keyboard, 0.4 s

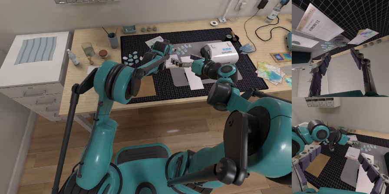R 182 541 525, -49 42 76, 87 24 42, 116. L 148 665 739, 31 62 73, -92 0 39, 68. Camera 1513, 0 88 48, 100 0 0

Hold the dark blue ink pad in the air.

L> d10 f50 w26 e1
